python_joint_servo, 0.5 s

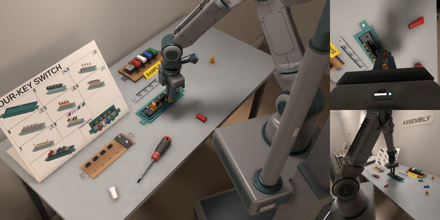R joints -15 32 36 118 -30 39 -30, 373 303 74, 0 0 -100, -98 -18 0, 13. Torso joints 493. Base. Camera -538 646 1076, 63 -22 -75, -33 -95 1
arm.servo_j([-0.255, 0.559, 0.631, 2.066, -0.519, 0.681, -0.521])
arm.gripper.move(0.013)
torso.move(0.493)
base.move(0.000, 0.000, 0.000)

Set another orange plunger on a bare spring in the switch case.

arm.servo_j([-0.267, 0.648, 0.697, 1.949, -0.595, 0.758, -0.770])
arm.gripper.move(0.007)
